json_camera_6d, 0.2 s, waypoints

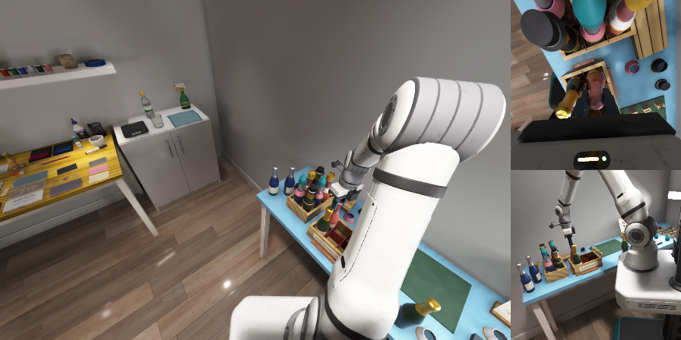R 332 141 745, 0 75 66, 93 -24 27, 26. Base. Head 1 42. Camera 775, 0 -75 -66
{"arm": {"position": [0.332, 0.141, 0.745], "rotation": [-0.358, -0.619, 0.699, 0.934, -0.240, 0.266], "gripper": 0.026}, "base": [0.000, 0.000, 0.000], "head": [0.015, 0.726]}

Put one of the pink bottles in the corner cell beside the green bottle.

{"arm": {"position": [0.332, 0.140, 0.745], "rotation": [-0.343, -0.622, 0.704, 0.939, -0.228, 0.256], "gripper": 0.040}, "base": [0.001, 0.000, 0.000], "head": [0.015, 0.726]}
